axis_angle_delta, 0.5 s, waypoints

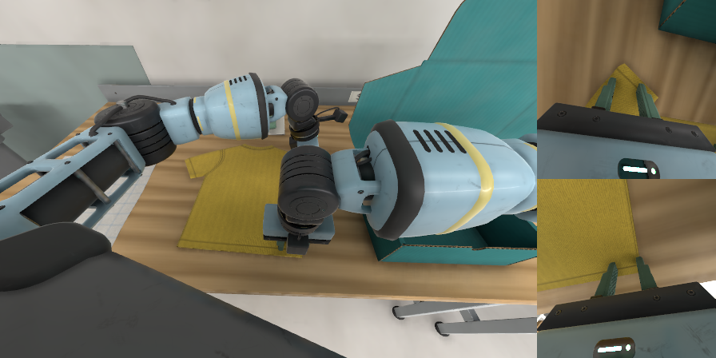R 370 30 16, 1 0 -100, 27 -96 0, 34. L 609 27 17, 8 -34 -94, -96 -27 1, 37. Base. Head 20 50. Camera 217 26 402, 61 22 -76, 34 -94 0

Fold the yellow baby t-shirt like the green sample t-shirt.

right position: 0.0 0.0 -0.3; gripper: 2.9
left position: 0.0 0.0 -0.2; rotation: 0.04 -1.00 -0.09 0.2; gripper: 3.3
base: 0.0 0.0 0.0
